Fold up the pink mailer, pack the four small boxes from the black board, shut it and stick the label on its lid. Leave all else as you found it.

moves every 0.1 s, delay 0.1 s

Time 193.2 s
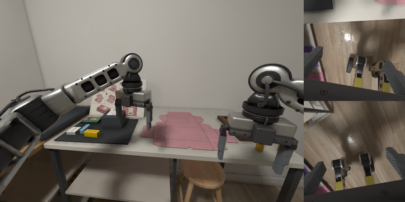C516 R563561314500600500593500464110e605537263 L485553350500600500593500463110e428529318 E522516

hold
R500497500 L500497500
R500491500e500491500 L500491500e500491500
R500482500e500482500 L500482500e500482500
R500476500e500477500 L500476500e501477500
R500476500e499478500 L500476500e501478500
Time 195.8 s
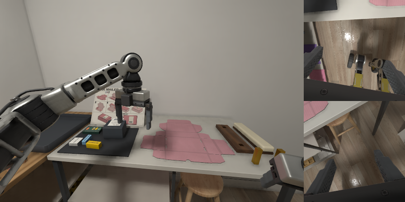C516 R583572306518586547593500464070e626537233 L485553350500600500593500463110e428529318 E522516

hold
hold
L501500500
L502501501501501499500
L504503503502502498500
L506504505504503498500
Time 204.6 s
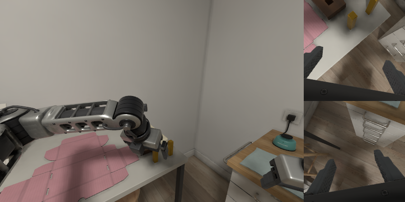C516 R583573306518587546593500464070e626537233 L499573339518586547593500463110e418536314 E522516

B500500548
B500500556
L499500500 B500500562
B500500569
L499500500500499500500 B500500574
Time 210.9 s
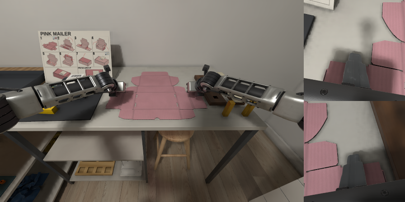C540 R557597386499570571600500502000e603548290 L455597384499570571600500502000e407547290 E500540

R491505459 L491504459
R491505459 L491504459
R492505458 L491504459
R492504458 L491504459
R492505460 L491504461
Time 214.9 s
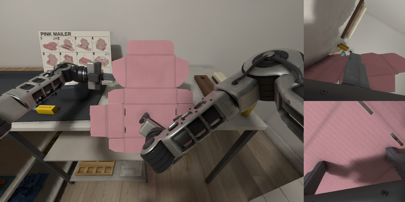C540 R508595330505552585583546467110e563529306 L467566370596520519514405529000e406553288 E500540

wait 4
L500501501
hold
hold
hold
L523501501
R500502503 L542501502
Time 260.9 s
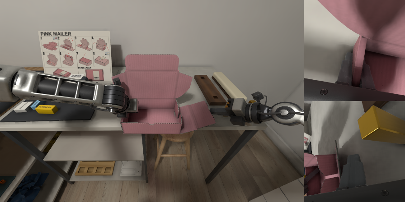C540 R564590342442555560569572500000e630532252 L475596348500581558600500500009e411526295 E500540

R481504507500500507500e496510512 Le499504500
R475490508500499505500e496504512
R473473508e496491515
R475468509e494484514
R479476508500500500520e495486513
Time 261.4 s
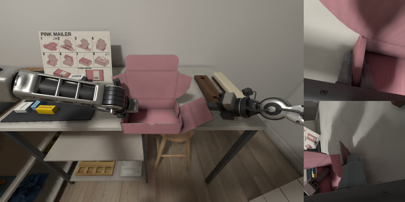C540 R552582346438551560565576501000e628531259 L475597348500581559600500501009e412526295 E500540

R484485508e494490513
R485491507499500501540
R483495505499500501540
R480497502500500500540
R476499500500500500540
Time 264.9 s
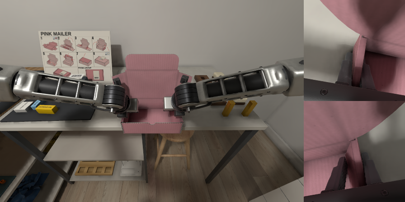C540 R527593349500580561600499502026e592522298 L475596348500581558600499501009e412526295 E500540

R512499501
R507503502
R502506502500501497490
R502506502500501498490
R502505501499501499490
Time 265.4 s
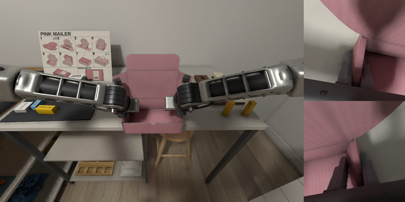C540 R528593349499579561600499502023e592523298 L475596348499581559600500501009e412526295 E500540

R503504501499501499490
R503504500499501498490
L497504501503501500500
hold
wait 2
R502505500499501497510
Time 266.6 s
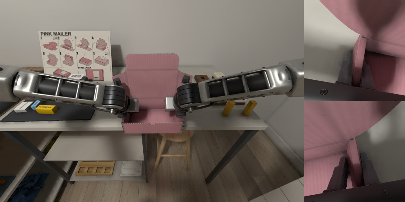C540 R528593349500580560600498502024e593522297 L476596348501581559600499501009e412526295 E500540

R505501502
R500505502500501498475
R499505502500501499500
R500503501499501500500
hold
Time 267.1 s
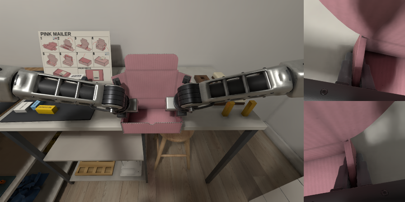C540 R529594349500580560600499501009e592523297 L475596348499581558600500501009e411526295 E500540

hold
hold
R500505500500500500506
R500510500
R500513499
R500515499499501499500
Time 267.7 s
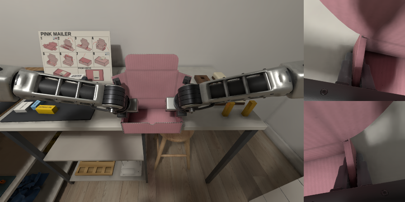C540 R529595350500579561600499502010e593524298 L475597348499581558600500501009e412526295 E500540

R500515499
R500516500500501499506
R501516500
hold
R501515500
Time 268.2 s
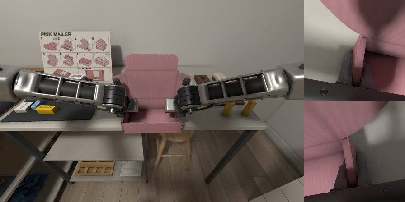C540 R529596350500580559600499501010e592525298 L475597349499581558600500501009e412526295 E500540

hold
R500515500501500499510
R500515500501500498503
R501514501502501496500
hold
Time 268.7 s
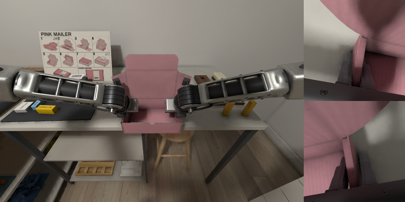C540 R528597350500581558600498502012e592524298 L475596349499581558600500501009e411526295 E500540

R500512501503501498494 L500504501502501500504
R500506501502501500500 L500503500501500500500
R498500502502502502500 L499501502500501500500
R491498505502505501500 L491500512500505500500
R482498508503510500500 L483500525501509500500
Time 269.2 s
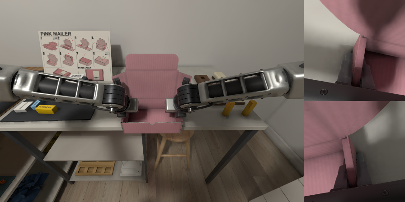C540 R528596349500582558600500500010e591524298 L474596349500582558600500500009e410525294 E500540

R477499509502512499500 L479501530500511500500
R477500509501512500500 L479502530500512500500
R477500509501512500500 L480502530500512500500
R476500509501512500500 L480502530501512500500
R475500508502512499500 L481502529501512500500
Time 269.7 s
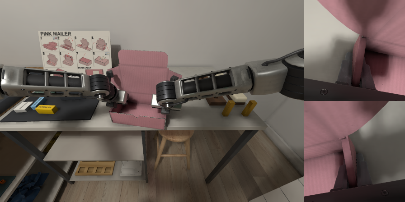C540 R516596353513581557598499479009e572527305 L463596364512582556598500479009e404525290 E500540

R476500507501511499500 L482502527501511500500
R482500506501508500500 L487502520501508500500
R489501504501505500500 L493502513501505500500
L498502506
R498500501501501499523 L499502503500501500523
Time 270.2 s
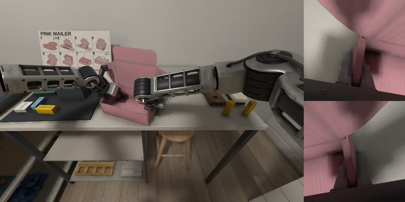C540 R507596356521581555593499465009e561529306 L456596374520581554594500465009e404527290 E500540

L500502501
R500500500
hold
R501498500 L501498500
R500480499 L499480498
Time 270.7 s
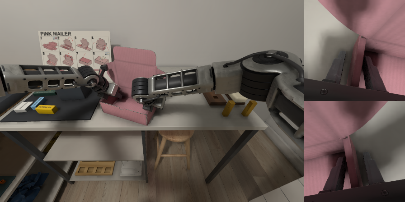C540 R507596356522581555593499464032e560529306 L456596375521582554593500464032e405527290 E500540

R498460497 L499458497
R498449495 L498446495
R500450494 L498448493e493476490
R507455490499499500500 L497455484499498500500e491476487
R517463485498497501500 L496464473497495500500e488478483
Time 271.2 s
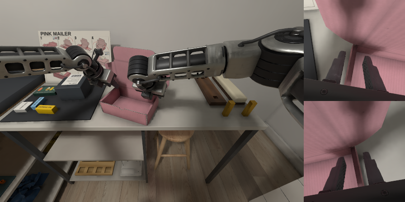C540 R506574353522580555593499464032e564516304 L455574372520581554594500465032e400515285 E500540

R528478480496494501500 L494479460494492501500
R536492476493491501500 L492493451492490501500
R541499473492490501500e553494482 L491500447491488502500
R542500472492491502500e553498478 L492501446491488502500
R542501472493491502500 L492501445492489502500
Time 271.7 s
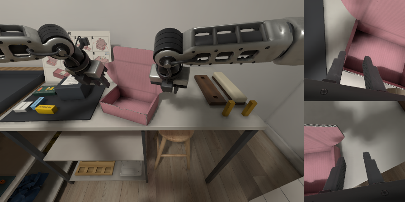C540 R524565341513586550597498478032e590511296 L452566348510588547598499481032e392509274 E500540

R542502472493491501500 L492501445492489501500
R543501472492491501500 L492501445491488501500e488496481
R543501472492491501500 L492501449491489502500e491494483
R543501472493491501500 L495501467494493501500e495498490
R539501474493491501500
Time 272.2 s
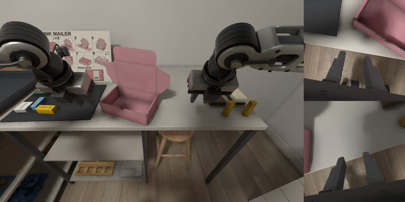C540 R547566327503592539600499495032e615516278 L448566320500593536600500501032e386508264 E500540

R524500484
R509501495498498500500 L500501500
R501501500
hold
hold
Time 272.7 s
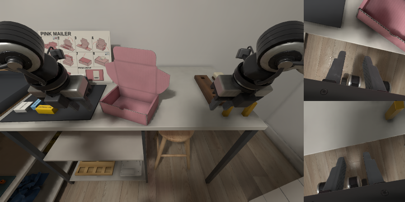C540 R555566321499594535600500502032e621518271 L448566319500594534600500502032e386508264 E500540

hold
B500500502
B500500509
B500500520
B500500531
B500500541
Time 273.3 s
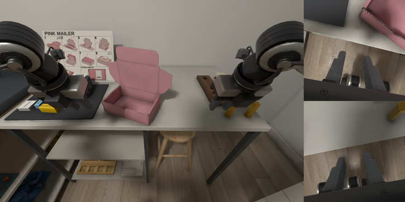C540 R555566321499594535600500502032e620518272 L448566319500594534600500502032e385508262 E500540

R499500500 L499500500 B500500550
B500500559
R499500501 B500500566
B500500571
L500500499 B500500575
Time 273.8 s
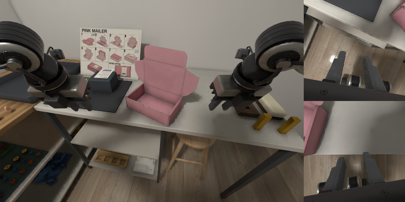C540 R555566321499594535600500502032e619518274 L448566319500594534600500502032e384508261 E500540

B500500579
L499500500 B500500581
B500500581
B500500579
B500500576
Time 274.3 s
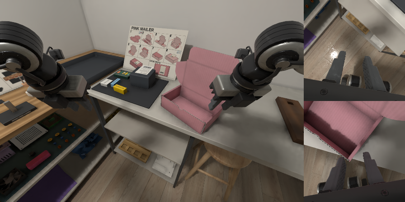C540 R555566321500594534600500502032e619518275 L447566319500594534600499502032e384508260 E500540

B500500571
B500500566
B500500559
L501500500 B500500551
B500500542
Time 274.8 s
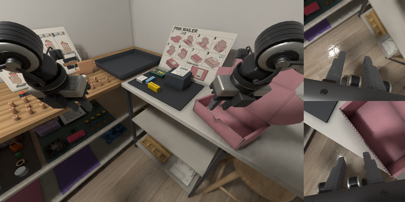C540 R555566321500594535600500502032e619518273 L447566319500594534600499502032e385508262 E500540

B500500533
R501500499 B500500522
B500500511
L501500500 B503500507
B511500513
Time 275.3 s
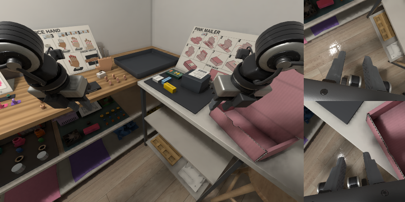C540 R555566321500594535600500502032e620518272 L448566319500594535600500502032e386508264 E500540

R500500501 B522500525
B533501539
L499501501 B542502551
R499500501 B550503560
B557504568
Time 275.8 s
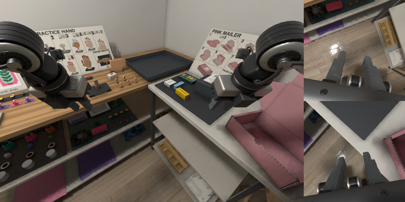C540 R555566321499594535600500502032e619518277 L448566319500594535600500502032e384508264 E500540

R499501501 B561504573
B563504576
R499500500 B564504576
B562505575
B558504571
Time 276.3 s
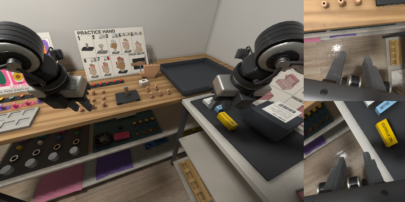C540 R555566321499594535600500502032e618518278 L448566319500594534600500502032e384508264 E500540

L499500499 B553504564
B546502555
R501500499 B538502545
B527501534
L501499500 B517500521
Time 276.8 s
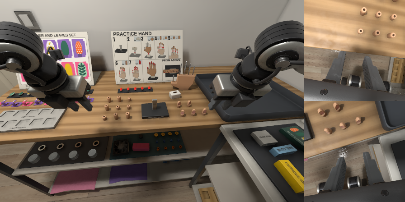C540 R555566321500594534600500502032e620518273 L447566319500594534600500502032e385508263 E500540

hold
R501499499 B501500497
R501499499 L501500499 B499500491
B500500486
B500500480
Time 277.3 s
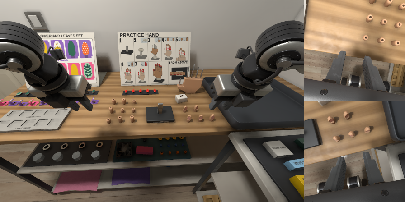C540 R555566321500594535600500502032e621518270 L448566319500594534600500502032e386508265 E500540

B500500474
B500500469
B501500464
R501500500 B501500458
L501500501 B500500453
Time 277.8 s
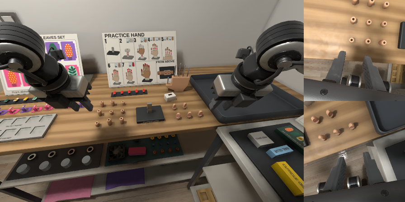C540 R555566321499594535600500502032e621518269 L448566319500594534600500502032e387508266 E500540

B500500449
R500500499 B500500444
B500500440
B500500436
B500500432
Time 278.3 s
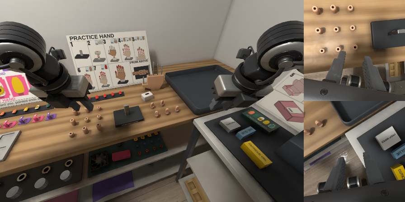C540 R556566321499594535600500502032e622518267 L448566319500594534600500502032e387508267 E500540

R500500500500501500500 B500500428
B500500425
B500500423
B500500420
R501500500 B500500418
